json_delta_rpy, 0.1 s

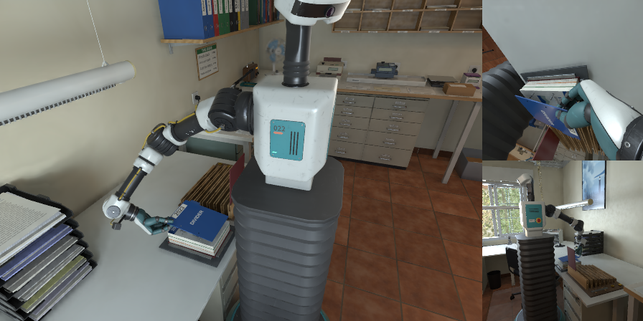R 43 -455 117, -52 85 -2, 7 2 -100, 0, tips 16 40 124, 21 53 125, 4 51 124, -13 48 120, -26 53 107. Base. Camera 679 103 864, -80 -31 -51, -34 94 -4

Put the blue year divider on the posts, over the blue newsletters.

{"arm": {"position": {"x": -0.1, "y": 0.1, "z": -2.0}}}
